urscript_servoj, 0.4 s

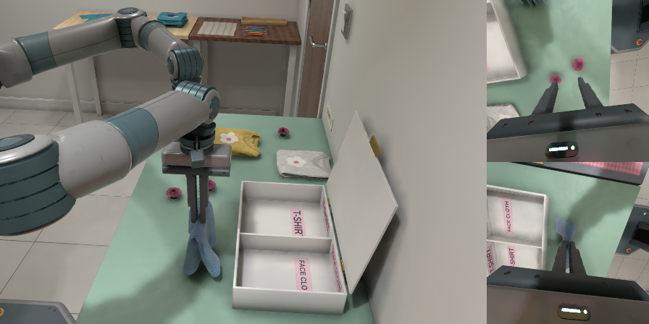R joints 104 15 -101 83 -76 84 -23, 652 -21 147, 0 0 -100, -100 1 0, 8. L joints 99 46 -96 106 96 -89 -31, 590 254 122, 0 0 -100, -100 1 0, 52. Torso joints 600. Base. Camera 747 -707 723, -1 84 -54, 100 3 4
servoj([1.8161, 0.2577, -1.7602, 1.4492, -1.3254, 1.4734, -0.4070]) # right
rq_move(240) # right
servoj([1.7348, 0.8066, -1.6715, 1.8521, 1.6809, -1.5555, -0.5415]) # left
rq_move(152) # left
set_torso([0.600])
set_base([0.000, 0.000, 0.0000])

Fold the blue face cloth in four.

servoj([1.8137, 0.2543, -1.7702, 1.4414, -1.3696, 1.4464, -0.4096]) # right
rq_move(245) # right
set_base([0.000, 0.000, 0.0001])
